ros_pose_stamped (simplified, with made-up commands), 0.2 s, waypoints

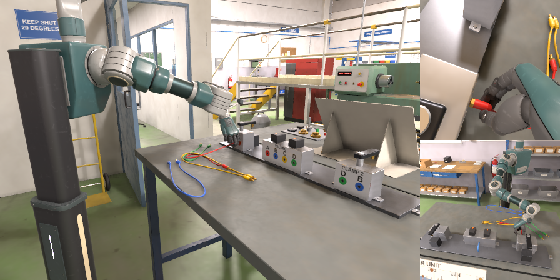R 585 -389 52, 36 5 -93, -71 -63 -31, 4, tips 15 35 124, 23 55 125, 8 52 124, -9 41 57, -21 41 52. Base. Camera -663 -704 415, 91 32 -26, 33 -95 -2
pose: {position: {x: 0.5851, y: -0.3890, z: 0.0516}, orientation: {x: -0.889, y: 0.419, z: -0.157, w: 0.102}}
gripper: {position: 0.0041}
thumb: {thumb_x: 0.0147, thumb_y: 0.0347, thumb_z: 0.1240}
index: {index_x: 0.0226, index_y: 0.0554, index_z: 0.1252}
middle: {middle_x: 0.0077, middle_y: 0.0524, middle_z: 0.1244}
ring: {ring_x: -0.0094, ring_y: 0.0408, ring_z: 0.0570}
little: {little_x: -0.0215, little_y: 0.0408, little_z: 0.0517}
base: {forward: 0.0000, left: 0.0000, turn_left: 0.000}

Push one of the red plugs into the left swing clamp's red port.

pose: {position: {x: 0.5860, y: -0.3893, z: 0.0518}, orientation: {x: -0.889, y: 0.418, z: -0.157, w: 0.102}}
gripper: {position: 0.0000}
thumb: {thumb_x: 0.0187, thumb_y: 0.0646, thumb_z: 0.1110}
index: {index_x: 0.0202, index_y: 0.0405, index_z: 0.1190}
middle: {middle_x: 0.0047, middle_y: 0.0395, middle_z: 0.1174}
ring: {ring_x: -0.0099, ring_y: 0.0413, ring_z: 0.0564}
little: {little_x: -0.0214, little_y: 0.0417, little_z: 0.0510}
